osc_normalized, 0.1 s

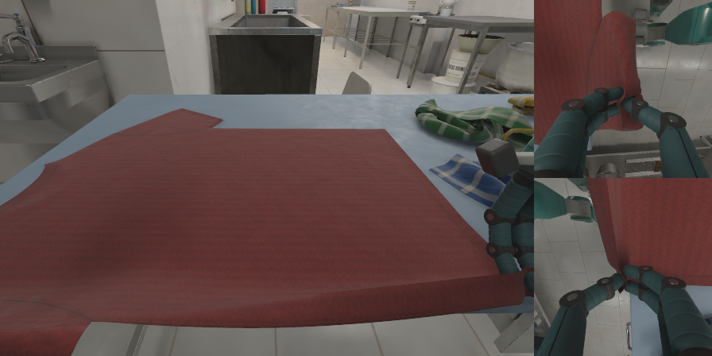R 351 -253 845, -19 0 -98, 98 0 -19, 0, tips 0 -7 143, 12 8 145, -12 8 145. L 278 236 895, -10 0 -99, -99 0 10, 0, tips 0 6 142, 12 -7 145, -12 -8 145. Base. Head 0 34. Camera 196 0 1062, 83 0 -57, 0 -100 0

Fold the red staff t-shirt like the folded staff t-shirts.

[0.004, -0.001, 0.015, 0.001, 0.067, 0.001, 1.00, 0.000, 0.000, 0.000, 0.000, 0.000, 0.000, 0.000, 0.000, 0.000, 0.054, -0.001, 0.040, -0.002, 0.026, 0.000, 1.00, 0.000, 0.000, 0.000, 0.000, 0.000, 0.000, 0.000, 0.000, 0.000, 0.000, 0.000, 0.000, 0.000, 0.000]
